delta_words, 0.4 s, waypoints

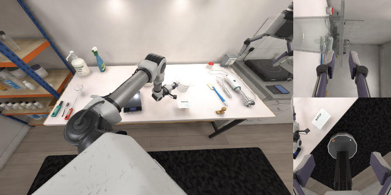R 417 208 346, 0 100 0, 73 0 -68, 96. L 257 591 602, 81 0 59, 0 -100 0, 26. Camera 737, 0 79 61, 100 0 0

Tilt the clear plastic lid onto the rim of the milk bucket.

R right 0 tipaway 0 L right 12 down 3 away 11 ccw 1
